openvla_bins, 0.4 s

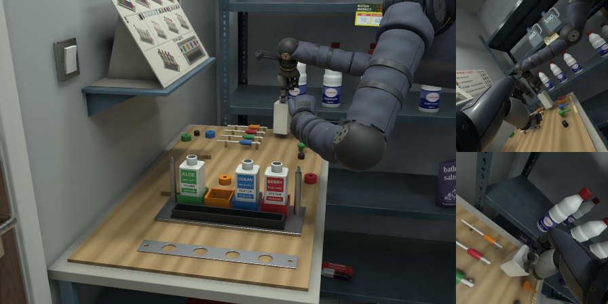R 204 -198 1799, 1 93 36, 15 -35 92, 12, tips 15 27 124, 16 64 125, 6 44 68, -10 40 60, -21 40 55. L 229 -96 1422, 10 33 94, -7 94 -33, 24, tips 15 -20 124, 15 -74 126, 7 -43 74, -10 -40 66, -22 -39 60. Base. Camera 610, -1 -94 -35

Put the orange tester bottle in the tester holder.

136 128 103 128 77 109 0 128 128 128 128 128 128 128 128 125 128 129 126 128 129 126 128 128 128 128 128 128 63 128 128 128 128 128 128 128 128 128 128 128 128 128 128 128 128 128 128
